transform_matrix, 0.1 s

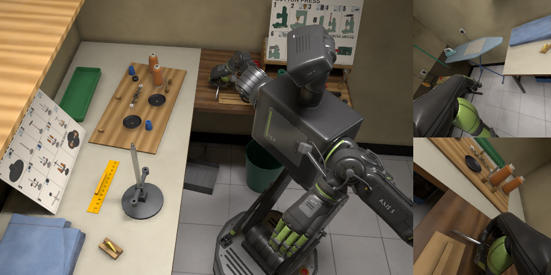R -147 -617 32, -12 -8 -99, 64 -77 -1, 0, tips 17 35 106, 19 54 108, 7 43 68, -10 41 60, -22 41 55. L 340 257 448, 0 -1 -100, -100 0 0, 96, tips 15 12 123, 21 -106 124, 4 -106 125, -13 -107 122, -28 -104 102. Base. Camera 793 489 1311, -41 -52 -75, -80 60 2
right matrix: 0.757 0.642 -0.119 -0.147 0.637 -0.766 -0.083 -0.617 -0.145 -0.013 -0.989 0.032; gripper: 0.000; thumb: 0.017 0.035 0.106; index: 0.019 0.054 0.108; middle: 0.007 0.043 0.068; ring: -0.010 0.041 0.060; little: -0.022 0.041 0.055
left matrix: 0.000 -1.000 -0.003 0.340 -1.000 0.000 -0.008 0.257 0.008 0.003 -1.000 0.448; gripper: 0.096; thumb: 0.015 0.012 0.123; index: 0.021 -0.106 0.124; middle: 0.004 -0.106 0.125; ring: -0.013 -0.107 0.122; little: -0.028 -0.104 0.102
base: 0.000 0.000 0.000

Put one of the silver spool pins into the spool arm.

right matrix: 0.756 0.642 -0.123 -0.146 0.638 -0.766 -0.081 -0.617 -0.146 -0.017 -0.989 0.031; thumb: 0.017 0.038 0.105; index: 0.019 0.051 0.107; middle: 0.007 0.044 0.067; ring: -0.010 0.042 0.060; little: -0.021 0.041 0.054
left matrix: 0.000 -1.000 -0.003 0.340 -1.000 0.000 -0.007 0.257 0.007 0.003 -1.000 0.448
